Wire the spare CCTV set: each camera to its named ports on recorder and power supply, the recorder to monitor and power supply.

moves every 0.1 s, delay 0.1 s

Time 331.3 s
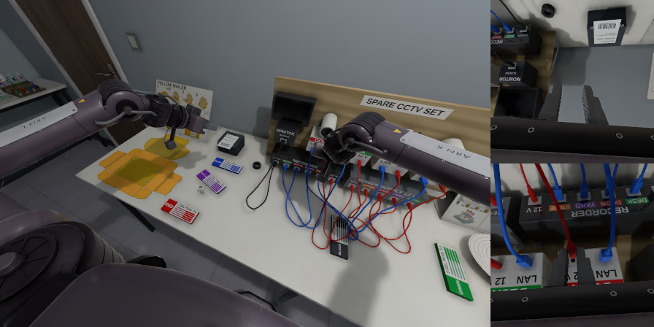C546 R579613367528574561409500542011e603546265 L471587382550562561423500563028e382551287 E524546

hold
R500500498
hold
hold
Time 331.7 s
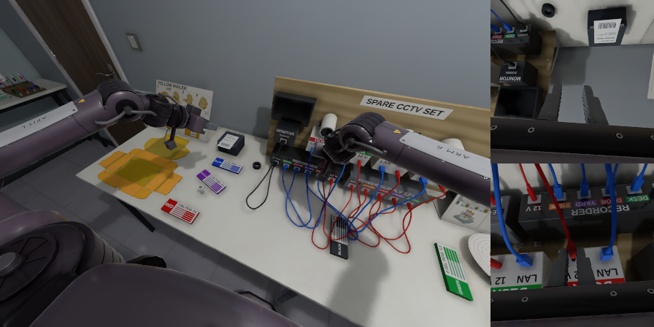C546 R579613367528574561409500542011e603546265 L471587382550562561423500563028e382551288 E524546

R500499498498500501500
R500499498496500501500
R501499499495500502500
R501499499494501503500
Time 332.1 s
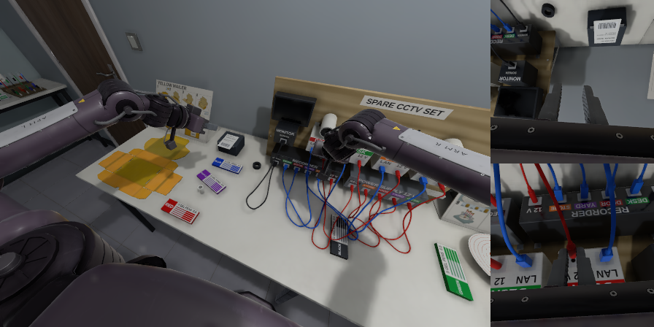C546 R579613367527578557409500542011e602546267 L471587382550562561423500563028e382551288 E524546

R501498499495501503500
R500498498497500502500
R500499498
hold
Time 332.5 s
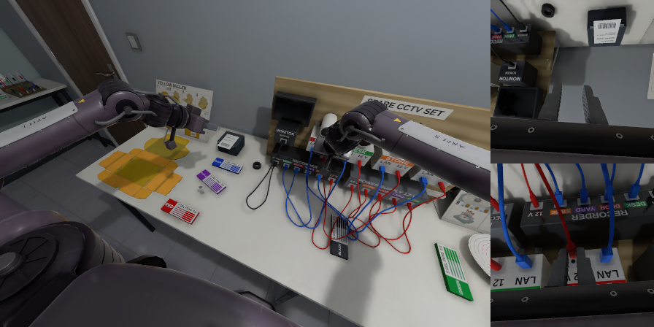C546 R579613367524581553410500543011e601546268 L471587382550562561423500563028e382551287 E524546

hold
R502500500
R503500502
R503499503
R503499504
